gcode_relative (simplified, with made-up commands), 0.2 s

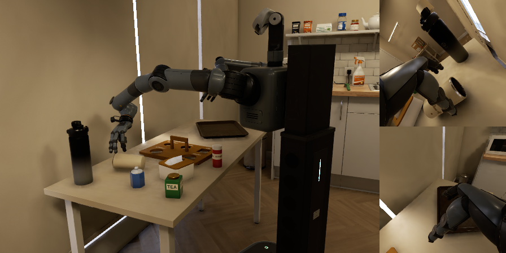R 598 -106 1003, 48 31 -82, 55 -84 0, 96, tips 17 -13 122, 29 106 123, 6 107 125, -18 107 121. L 543 481 839, -25 15 -96, 60 -75 -27, 96, tips 17 13 122, 29 -106 123, 6 -107 125, -13 -41 66. Base. Camera -720 1089 1269, 75 -62 -24, -64 -77 -3

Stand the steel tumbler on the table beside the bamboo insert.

T2 G91 G1 X-2.2 Y1.6 Z1.2 A-4.3 B-3.5 C0.6 S96.0
